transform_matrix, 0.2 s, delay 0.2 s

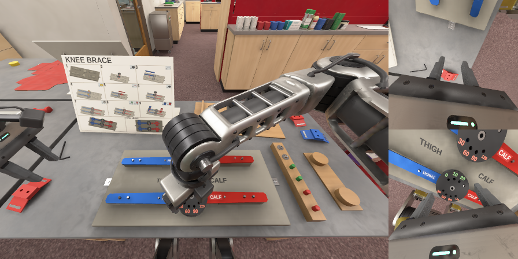R 227 5 83, 1 0 -100, 65 -76 0, 96. L 260 350 151, 0 0 -100, -100 -1 0, 40. Base. Head 0 47. Camera 120 0 428, 68 0 -73, 0 -100 0
right matrix: 0.762 0.648 0.006 0.227 0.648 -0.762 -0.001 0.005 0.004 0.005 -1.000 0.083; gripper: 0.096
left matrix: 0.008 -1.000 -0.005 0.260 -1.000 -0.008 0.001 0.350 -0.001 0.005 -1.000 0.151; gripper: 0.040
base: 0.000 0.000 0.000
head: 0.000 0.820

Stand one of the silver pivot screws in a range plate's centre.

right matrix: 0.635 0.773 -0.002 0.272 0.773 -0.635 0.002 -0.079 0.001 -0.003 -1.000 0.103; gripper: 0.042
left matrix: 0.008 -1.000 -0.005 0.260 -1.000 -0.008 0.002 0.349 -0.002 0.005 -1.000 0.151
